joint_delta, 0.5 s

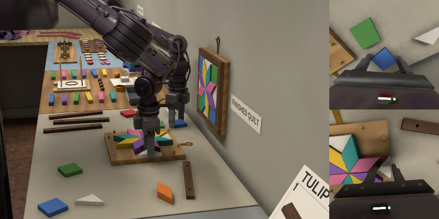R joints 53 29 -94 86 -64 -31 -39, 386 -101 34, 0 0 -100, 1 -100 0, 44. L joints 52 18 -72 42 -63 -26 64, 545 182 17, 0 0 -100, 60 80 0, 76. Torso joints 892. Base. Camera 151 -1359 600, 21 92 -32, 98 -22 1

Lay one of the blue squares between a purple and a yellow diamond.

R509510508524479500517500 L515545516605434478532494 B500500500
